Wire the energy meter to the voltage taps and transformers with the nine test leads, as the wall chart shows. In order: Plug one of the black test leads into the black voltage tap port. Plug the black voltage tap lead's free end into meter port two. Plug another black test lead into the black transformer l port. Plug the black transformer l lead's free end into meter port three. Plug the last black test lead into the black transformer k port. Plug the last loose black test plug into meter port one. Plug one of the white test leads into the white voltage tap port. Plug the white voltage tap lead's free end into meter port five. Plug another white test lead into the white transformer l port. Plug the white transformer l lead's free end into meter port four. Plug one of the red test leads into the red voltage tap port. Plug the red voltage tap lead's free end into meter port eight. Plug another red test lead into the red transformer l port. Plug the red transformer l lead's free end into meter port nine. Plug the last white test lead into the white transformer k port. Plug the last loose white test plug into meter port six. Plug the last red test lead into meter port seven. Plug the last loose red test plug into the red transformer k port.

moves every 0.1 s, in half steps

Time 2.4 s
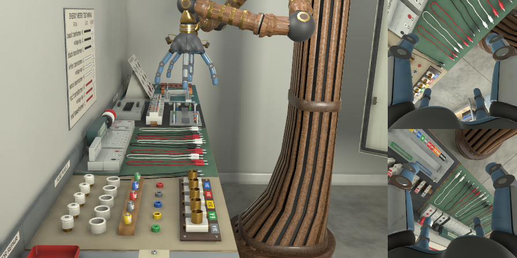C514 R499570801500600500498500400196t500390679i609500679m500609679r391500679e536506898 L495558676500600500502500600195t500610679i610500679m500390679r390500679e598504665

R503498502 L503498502
R496494507t500506500i494500500m500494500r506500500 L510498499e501490489
R488486514t500512500i489500500m500489500r511500500 L520498493e514476476
R478476524499504502500t500511500i489500500m500489500r511500500 L536496485500498500500e531476476
R467466534498508503500t500508500i489500500m500489500r511500500 L553496479500494500500e547488489
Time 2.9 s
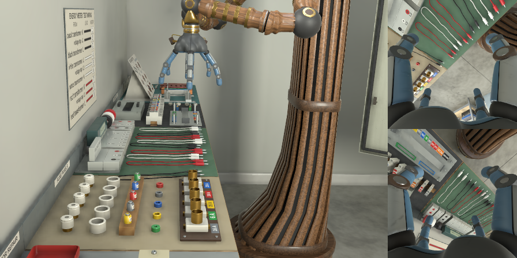C514 R495567804499600500496500400176t500403679i598500679m500598679r402500679e535505900 L501558674500600500501500600195t500610679i610500679m500390679r390500679e602501661

R454454546497516505500t500505500i489500500m500489500r511500500 L570498473500490500500
R445446554498524508500t500505500i489500500m500489500r511500500 L584498469500488500500
R440440558497528510500t500506500i489500500m500489500r511500500 L592498466500484500500
R438438559497528510500t500507500i489500500m500489500r511500500 L598498467500482500500e588498519
R435440560497530510500t500508500i489500500m500489500r511500500 L599498470501482498500e589494522
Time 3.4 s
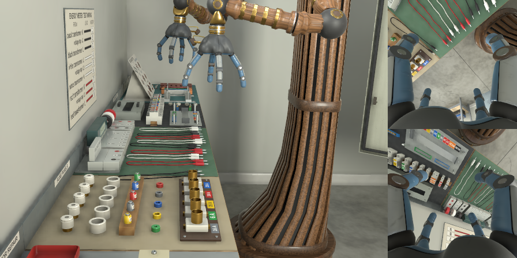C514 R478551819491600498473496404149t500412679i580500679m500580679r420500679e536501909 L525558664499600499487500599195t500610679i610500679m500390679r390500679e626501665

R435440560497530510500t500508500i489500500m500489500r511500500 L600498473501482498500e586494527
R435440560497530510500t500509500i489500500m500489500r511500500 L600498476501482498500e585492533
R435438560496530511500t500509500i489500500m500489500r511500500 L602498477501482498500e585488536
R435438560496530511500t500509500i488500500m500488500r512500500 L603498479501482498500e583486539
R438440559497530510500t500509500i488500500m500488500r512500500 L604498482499482497500e580486545
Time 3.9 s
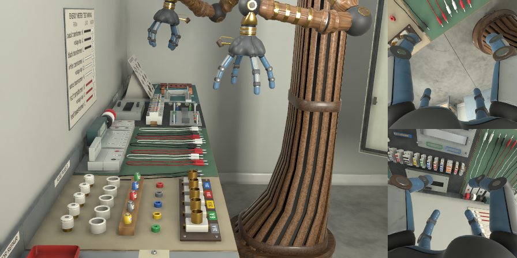C514 R459535835482598498447488416117t500427679i563500679m500563679r437500679e534495915 L552558657499600500470500595195t500610679i610500679m500390679r390500679e653499676

R438440559497530510500t500510500i488500500m500488500r512500500 L602498485499482497500e579482548
R439440557496530511500t500511500i487500500m500487500r513500500 L598498488501482498500e575480551
R443446553499524511500t500512500i487500500m500487500r513500500 L590500490501486498500e559494558
R452454545499516506500t500513500i487500500m500487500r513500500 L577498493501490498500e546498553
R463464534500508504500t500513499i487500499m500487499r513500499 L558498498
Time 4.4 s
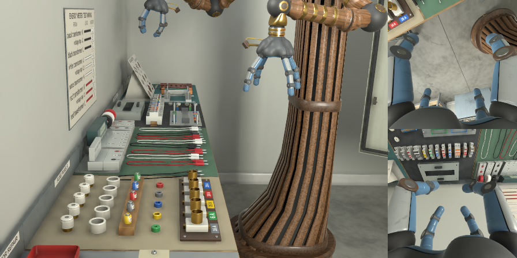C514 R444521848475597500431482430084t500443679i546500679m500546679r454500679e530488918 L575558654500600500458500591195t500610679i610500679m500390679r390500679e672495692

R475474525t500513499i487500499m500487499r513500499 L542498498
R487486516t500513500i487500500m500487500r513500500 L523500499500498500500
Rt500512500i488500500m500488500r512500500 L509500500
Rt500512500i495500500m500495500r505500500
Rt500512500i495500500m500495500r505500500
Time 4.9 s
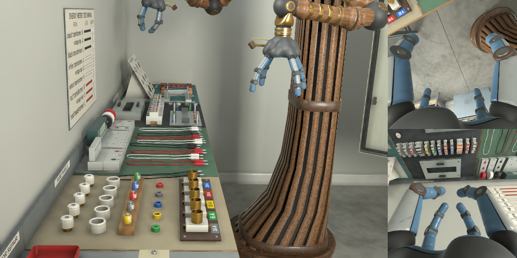C514 R440518851474597501431482430044t500465679i529500679m500529679r471500679e529485919 L580558654500600500457500590195t500610679i610500679m500390679r390500679e676494695

Rt500506500i498500499m500498499r502500499
Rt500507496i484500493m500484493r516500493 L503498502
Rt500502500i499500500m500499500r501500500
R505498503t500506498i493500497m500493497r507500497 L505496503
R505496503t500516492i481500488m500481488r519500488 L505496503
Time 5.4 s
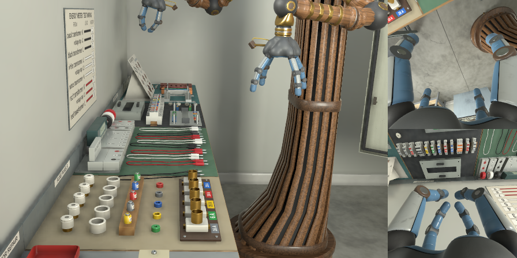C514 R441518851474596501431482430025t500475677i519500676m500519676r481500676e529485919 L580558654500600500457500590195t500610679i610500679m500390679r390500679e676494695

Rt500499501i504500502m500504502r496500502
R503498504t500498502i502500502m500502502r498500502
Rt500505498i492501496m500492496r508501496
Rt500497502i508500503m500508503r492500503
Rt500495503i511500505r489500505 B500503500
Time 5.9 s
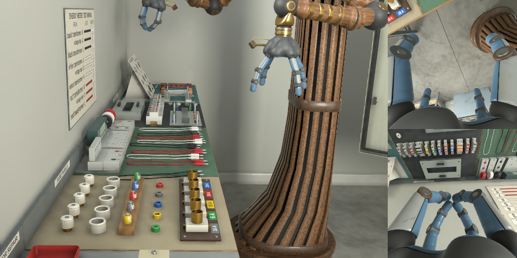C514 R440517852474596501431482430019t500479676i517500675m500517675r483500675e529485920 L581558654500600500457500590195t500610679i610500679m500390679r390500679e676494695

B500509501
B500516501
B499522501
B499528501
B499534502
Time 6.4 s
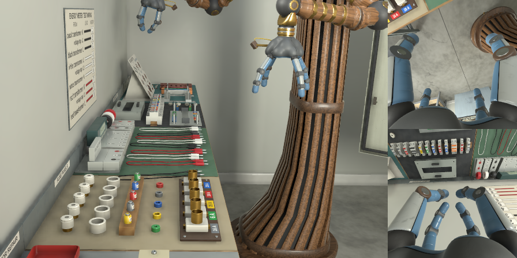C514 R440517840474596500431481430032t500474679i526500679m500526678r474500679e529485910 L581558643500600500456500590195t500610679i610500679m500390679r390500679e677494686

B499539503
R502498497500502500500 B499543503
B498547502
B498551502
R504498500 B498554503
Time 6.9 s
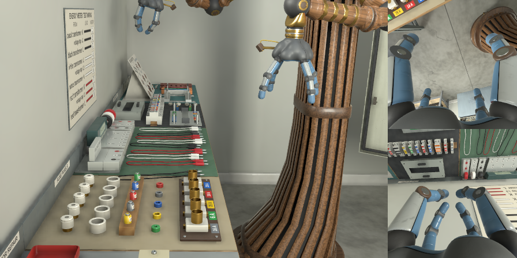C514 R440517812474597500431481430032t500474679i526500679m500526678r474500679e528485884 L583558617500600500456500590195t500610679i610500679m500390679r390500679e678494662

B499557504
B499559504
B498560504
B498561503
B498561503
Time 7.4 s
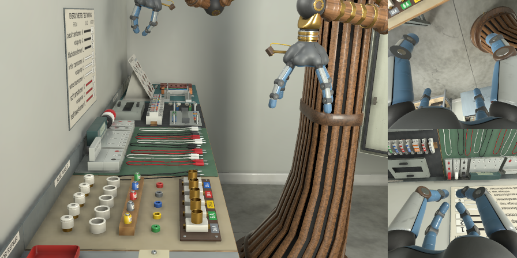C514 R440517780474597500432482429032t500474679i526500679m500526678r474500679e527486850 L586558586500600500454500589195t500610679i610500679m500390679r390500679e681494630

B498560504
B498558504
B499556503
B499553503
B498550503
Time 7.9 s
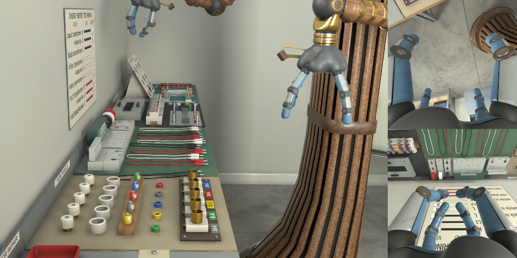C514 R441517742474597500433482428032t500474679i526500679m500526678r474500679e527485817 L589558551500600500453500588195t500610679i610500679m500390679r390500679e683494599

B498546503
L504498505 B499541502
B499536502
B499532502
B499526502
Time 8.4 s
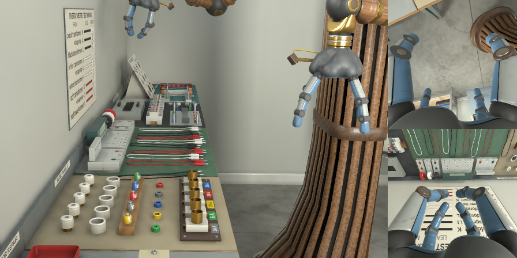C514 R442517720474597499434482427032t500474679i526500679m500526678r474500679e527486794 L592558530500600500452500588195t500610679i610500679m500390679r390500679e685494578

B500519501
B500513501
B500507500
hold
hold
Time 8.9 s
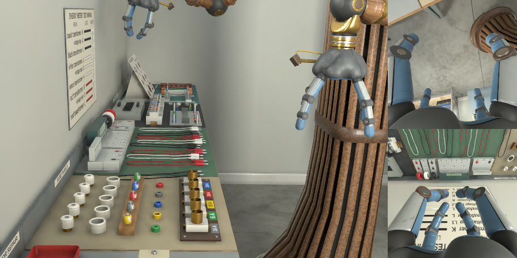C514 R442517715474597499434482427032t500474679i526500679m500526678r474500679e527486788 L592558525500600500452500588195t500610679i610500679m500390679r390500679e686494572

hold
hold
hold
hold
R503502502 L502504501
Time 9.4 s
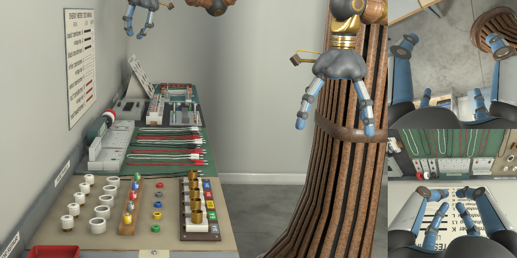C514 R442517715474597499434482427032t500474679i526500679m500526678r474500679e527485788 L592558525500600500452500588195t500610679i610500679m500390679r390500679e686494572

R503512504e500512500 L503510504e498514499
R503522504e498522499 L503520504e499524497
R503528504e498532499 L503528504e499532497
R503534504e498536499 L503534502e498538499
R502544501e501542498 L502542501e498544499
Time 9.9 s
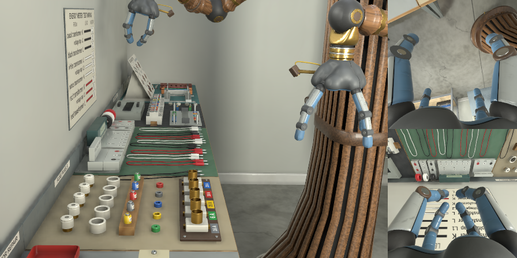C514 R442526715474597499434482427032t500474679i526500679m500526678r474500679e527492788 L592566525500600500452500588195t500610679i610500679m500390679r390500679e686500572

R502550501e503546499 L502550501e497546501
R503546502e501544498 L502548501e497544501
R503540502e500540500 L503540502e498542499
R503538502e498540499 L503536502e499540497
R503538502e498540499 L503538502e499542497
